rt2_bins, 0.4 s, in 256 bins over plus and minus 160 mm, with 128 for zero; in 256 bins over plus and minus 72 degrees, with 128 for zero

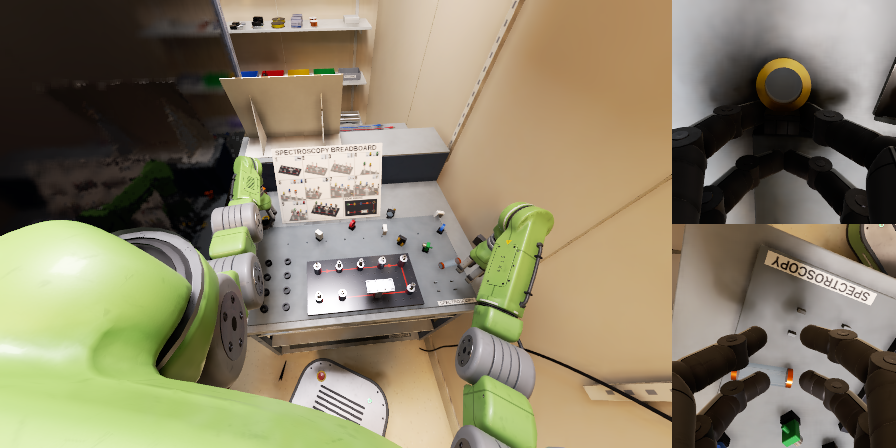R 549 -240 111, 0 0 -100, -77 64 0, 22, tips 18 -19 146, 18 19 146, -18 19 147, -18 -19 147. L 507 515 22, -17 -10 -98, 51 -86 0, 16, tips 18 15 147, 18 -18 147, -18 -5 143, -18 6 143. Base. Camera 104 30 758, 56 23 -80, 39 -92 0

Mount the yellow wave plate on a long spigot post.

0 128 128 128 128 128 128 212 128 128 128 128 128 128 128 128 128 128 128 128 128 128 140 128 128 128 252 128 128 128 128 128 128 128 128 128 128 128 128 128 128 128
